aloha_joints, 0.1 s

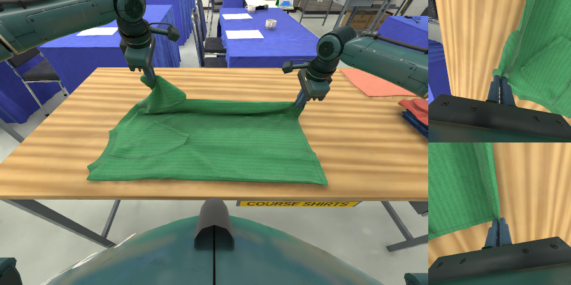R joints 90 44 -89 76 81 -80 -58, 602 -290 877, 24 -2 -97, 97 1 24, 3. L joints 103 32 -95 79 81 -84 -44, 611 193 972, 37 10 -92, -93 4 -37, 4. Torso joints 299. Base. Head 0 48. Camera 108 0 1225, 67 0 -74, 0 -100 0
[1.806, 0.562, -1.651, 1.380, 1.412, -1.468, -0.767, 0.04, 1.571, 0.765, -1.555, 1.328, 1.420, -1.391, -1.006, 0.03, 0.299, 0.000, 0.000, 0.000, 0.000, 0.839]

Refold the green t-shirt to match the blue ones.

[1.807, 0.574, -1.649, 1.405, 1.409, -1.468, -0.749, 0.06, 1.570, 0.772, -1.555, 1.341, 1.416, -1.387, -0.999, 0.02, 0.299, 0.000, 0.000, 0.000, 0.000, 0.838]
